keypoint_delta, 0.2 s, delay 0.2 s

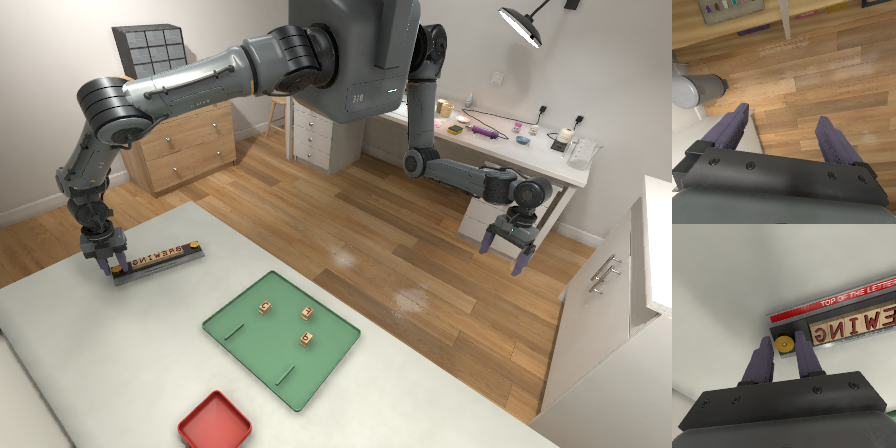R -561 741 646, 0 100 0, 89 0 46, 32. L 516 603 643, -3 99 -14, -52 10 85, 94. Base. Camera 1580, 6 63 78, 100 -10 0

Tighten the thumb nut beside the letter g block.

R500500501511500505488500493 B500500500
